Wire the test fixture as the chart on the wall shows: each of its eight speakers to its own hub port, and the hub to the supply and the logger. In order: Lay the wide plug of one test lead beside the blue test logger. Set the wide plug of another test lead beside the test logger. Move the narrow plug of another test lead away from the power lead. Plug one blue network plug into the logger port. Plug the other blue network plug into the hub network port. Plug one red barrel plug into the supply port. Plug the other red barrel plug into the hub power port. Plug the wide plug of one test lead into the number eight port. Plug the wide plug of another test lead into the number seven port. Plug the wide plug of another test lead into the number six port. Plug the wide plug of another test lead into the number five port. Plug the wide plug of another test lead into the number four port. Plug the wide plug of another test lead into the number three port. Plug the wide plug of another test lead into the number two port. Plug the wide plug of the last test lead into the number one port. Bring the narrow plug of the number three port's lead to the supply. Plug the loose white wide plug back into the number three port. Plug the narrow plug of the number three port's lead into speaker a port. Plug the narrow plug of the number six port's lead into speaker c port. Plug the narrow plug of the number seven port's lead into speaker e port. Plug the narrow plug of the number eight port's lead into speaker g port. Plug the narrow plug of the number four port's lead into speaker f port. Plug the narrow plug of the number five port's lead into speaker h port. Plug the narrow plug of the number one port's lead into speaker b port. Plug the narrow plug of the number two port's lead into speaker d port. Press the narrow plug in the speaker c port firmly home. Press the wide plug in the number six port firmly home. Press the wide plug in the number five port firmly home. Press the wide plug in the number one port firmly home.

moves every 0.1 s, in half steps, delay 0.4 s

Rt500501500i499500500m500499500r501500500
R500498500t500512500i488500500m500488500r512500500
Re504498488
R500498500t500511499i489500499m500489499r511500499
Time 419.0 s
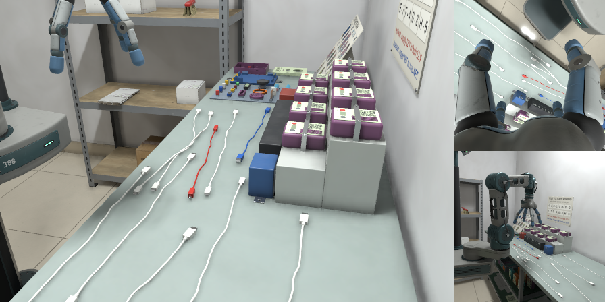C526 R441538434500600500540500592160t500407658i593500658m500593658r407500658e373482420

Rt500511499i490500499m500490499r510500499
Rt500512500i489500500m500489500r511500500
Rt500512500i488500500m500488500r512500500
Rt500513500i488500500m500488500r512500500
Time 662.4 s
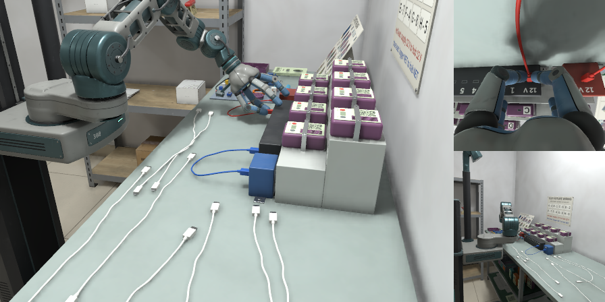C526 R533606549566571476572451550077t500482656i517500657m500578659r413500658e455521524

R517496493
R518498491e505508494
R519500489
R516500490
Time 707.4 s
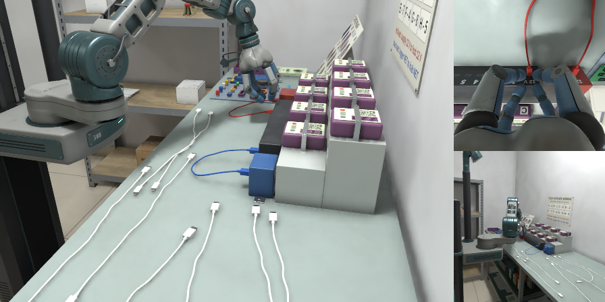C526 R533595549530595493582478552024t500479657i521500657m500522657r477500657e464510509

hold
R495500484500498500500t500497500i503500500m500503500r498500500
R489500465500494500500
R480498438500486500500m500502500
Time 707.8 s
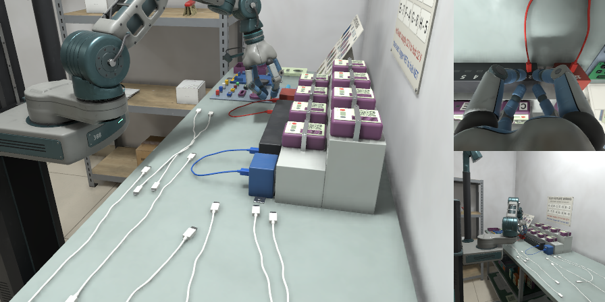C526 R533594549528596493582479553024t500479657i521500657m500522657r477500657e465509509

R474496419501478498500
R470498408499472497500
R470498406499466497500
R471500407501462498500
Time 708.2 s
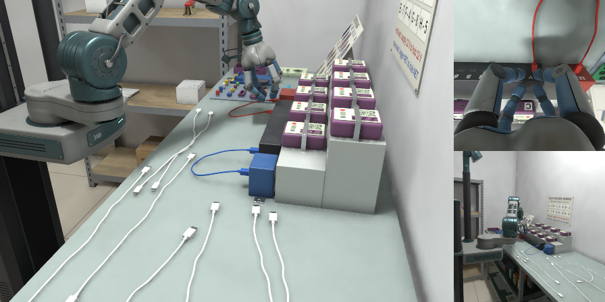C526 R532594544529596494581479555029t500476657i524500657m500524657r476500657e463508506

R470500406501462498500
R469498408501462498500
R470498408501460498500
R471500407501460498500e456486428
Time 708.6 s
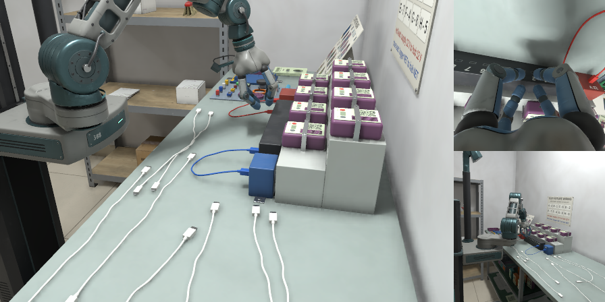C526 R526593525532595501566478572030t500476657i524500657m500524657r476500657e455500489

R471500407501462498500e456492433
R471500407501462498500
R471502407503462499500
R471502407503460499500
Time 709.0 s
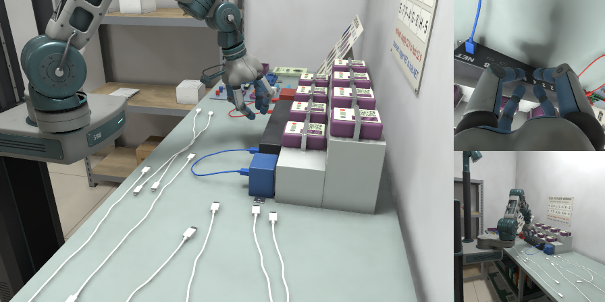C526 R519593503532594512538476589030t500476657i524500657m500524657r476500657e443494468

R471498407503460499500
R471498407503462499500
R473500408504462497500
R471502407504460497500
